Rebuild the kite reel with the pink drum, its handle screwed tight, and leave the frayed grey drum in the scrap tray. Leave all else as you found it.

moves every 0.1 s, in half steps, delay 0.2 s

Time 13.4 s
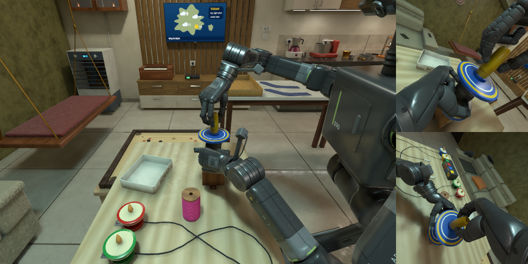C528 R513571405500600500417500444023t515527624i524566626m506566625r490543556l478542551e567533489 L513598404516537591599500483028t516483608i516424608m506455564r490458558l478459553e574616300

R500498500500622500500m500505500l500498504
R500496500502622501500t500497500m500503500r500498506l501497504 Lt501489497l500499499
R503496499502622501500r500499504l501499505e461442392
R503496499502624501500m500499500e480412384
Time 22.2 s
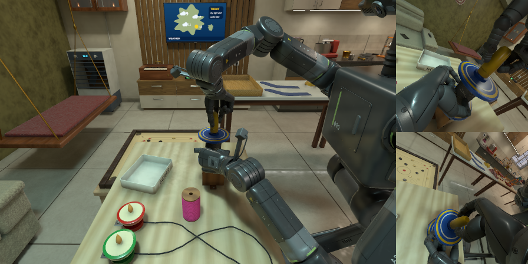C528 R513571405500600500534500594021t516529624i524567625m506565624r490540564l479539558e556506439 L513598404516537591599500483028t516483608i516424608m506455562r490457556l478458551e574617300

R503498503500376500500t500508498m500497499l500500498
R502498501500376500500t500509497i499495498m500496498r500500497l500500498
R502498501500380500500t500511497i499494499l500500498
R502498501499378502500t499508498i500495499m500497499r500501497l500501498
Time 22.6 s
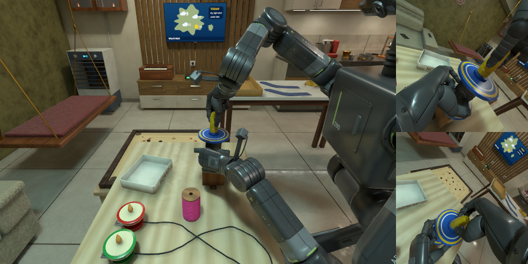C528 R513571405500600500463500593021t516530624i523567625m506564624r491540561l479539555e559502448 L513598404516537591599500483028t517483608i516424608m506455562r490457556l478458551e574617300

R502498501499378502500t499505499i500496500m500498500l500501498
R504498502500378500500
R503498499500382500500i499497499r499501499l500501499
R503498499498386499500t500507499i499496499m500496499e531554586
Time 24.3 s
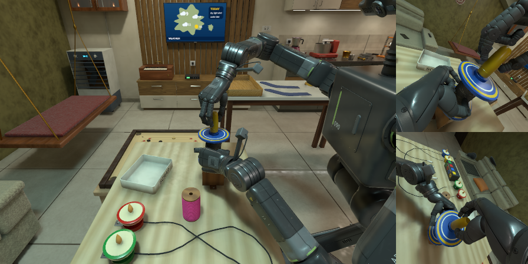C528 R513570406500600500426500433030t515525624i523570625m506570625r491540560l479539554e571520489 L513598404516537591599500483028t516483608i516424608m506455562r490457556l478458551e574616300

R503498499500608500500r500499503l501500502
R501496498500616500500r500500502
R500496500500620500500
R500496500502622501500r500501501
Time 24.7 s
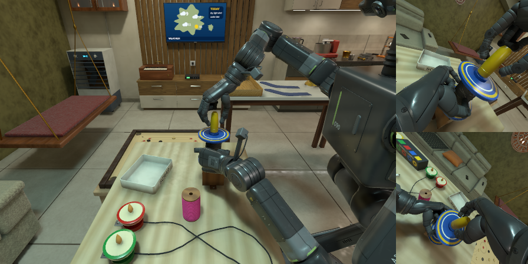C528 R513571405501600500400501500032t515523624i523571625m506570625r490539564l479539559e567508476 L513598404516537591599500483028t516483608i516424608m506455562r490457556l478458551e574617300

R502498501502624501500e463478387
R504498500500624500500r500500501
R504498500500624500500
R504498500501624498500e472514411
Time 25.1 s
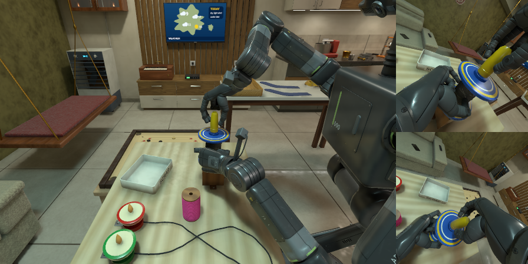C528 R513570406500600500433500574032t515523624i523571625m506570625r490540566l479539559e560503455 L513598404516537591599500483028t516483608i516424608m506455562r490457556l478458551e574617300

R502498501501624498500t500502500i500499500m500499500e478516418
R502498501500622500500t500508500i500494500m500493500
R502498501500616500500t500511500i500489500m500489500 Lt501488497i502513495
R504498502500580500500t500501500i500495501m500496501e486524474
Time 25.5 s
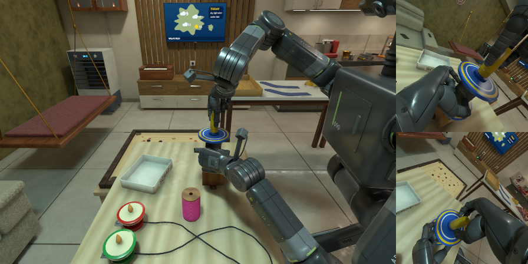C528 R513570405500600500500500600032t515524624i523571625m506570625r490540566l479539559e557505442 L513598404516537591599500483028t516483608i516424608m506455562r490457556l478458551e574617300

R503498503500530500500t501504499i500501500m500501500r500500499
R504500502499464502500t503510497i499499499m500499498r500500497l500501498e503494512
R502500501499414502500t503516495i499496498m500496497l501500497e518468523
R503498503500384500500t502513496i499494498r500500497l501500497
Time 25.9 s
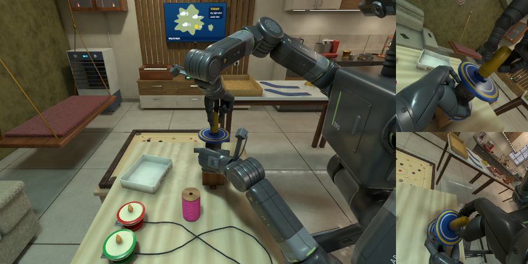C528 R513570405500600500552500585022t514527625i524566626m506565626r490540566l479539559e554509436 L513598404516537591599500483028t516483608i516425608m506455562r490457556l478458551e574617300

R503498503500378500500t500514496i499491497m500493498r500500497l501500498e532456552
R501498503500380500500r500500497l500500498
R501498503500378500500r500500497l500500498e526490588
R501498503500378500500i499492498m500494498r500500497l500500498
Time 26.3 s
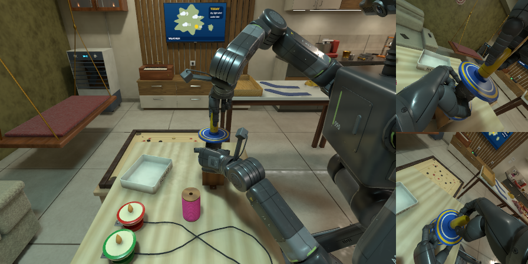C528 R513570405500600500488500599019t516531624i524567625m506565624r490540562l479539556e558503443 L513598404516537591599500483028t516483608i516425607m506455562r490457556l478458551e574616300

R501498503500378500500
R502498501500378500500r500501498l500501498
R502498501500380500500e538536611
R503498499498382499500
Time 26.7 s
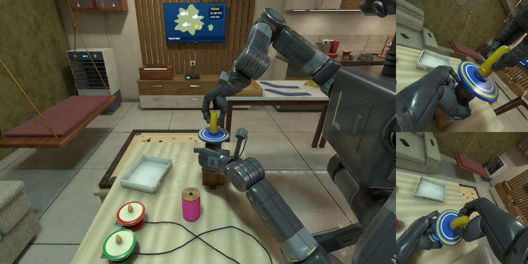C528 R513570405500600500413500549019t515530624i524566625m506564625r491540559l479539553e565504467 L513598404516537591599500483028t516483608i516425607m506455562r490457556l478458551e574616300

R503498499498386499500r499501499l500501499
R503498499497392501500e526554573
R501498498499400502500
R501498498499412502500t500510498i499495499m500496499
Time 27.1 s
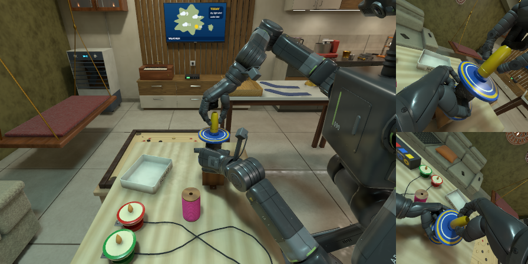C528 R513570406501600500404501472019t515530624i524566625m506564625r490541557l479541552e571514485 L513598403516537591599500483028t516483608i516425607m506455562r490457556l478458551e574617300

R501498498499444502500t500503500i500499500m500499500
R503498499500486500500t500499500i500501500m500501500
R503500499500534500500i500502500m500502500
R503500497500570500500t500499499i500503500m500502500
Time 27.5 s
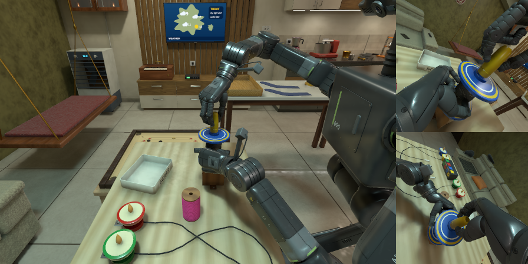C528 R513570406500600500428500430021t515529625i524566625m506564625r490541557l478541551e572520489 L513598404516537591599500483028t516483608i516425607m506455562r490457556l478458551e574616300

R503498499502594501500t501499500i500503500m500503500
R503496499502604501500t501497500i500503500m500503500
R500498500502610501500i500501500
R500498500500618500500t500497500r500500502l500499502
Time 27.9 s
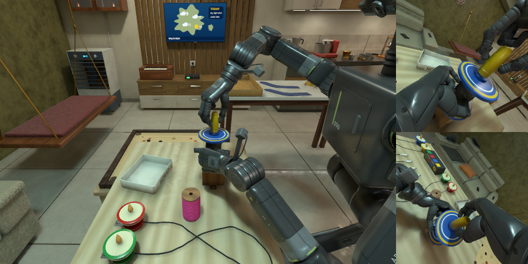C528 R513570405501600500407500463025t515527624i524569625m506567625r490541557l478541551e571514485 L513598404516537591599500483028t516483608i516425607m506455562r490457556l478458551e574616300

R500496500502622501500m500501500
R502496501502624501500i500501500m500501500r500499505l500499505
R504496502502622501500t500499500l501499503
R504498502502624501500e468496396
